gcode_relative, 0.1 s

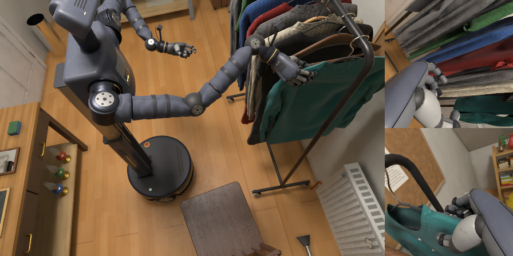R 819 -216 1397, 88 -4 -47, 0 -100 8, 27, tips 17 22 124, 23 64 126, 4 63 125, -12 63 122, -27 63 109. L 418 216 1165, 62 -79 -3, -70 -57 42, 37, tips 15 -11 113, 15 -83 115, 6 -44 74, -10 -40 66, -21 -39 59. Camera 388 -767 2151, -3 48 -88, 98 -16 -12

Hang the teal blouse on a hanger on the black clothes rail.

T1 G91 G1 X0.0 Y0.0 Z0.0 A0.0 B0.0 C0.0 S46.2
T1 M100 (thumb) -0.6 -4.5 0.2
T1 M100 (index) -0.8 7.5 -0.5
T1 M100 (middle) 0.0 6.5 0.0
T1 M100 (ring) 0.0 6.4 0.0
T1 M100 (little) 0.0 5.4 0.5
T2 G91 G1 X0.0 Y0.0 Z0.0 A0.0 B0.0 C0.0 S37.5
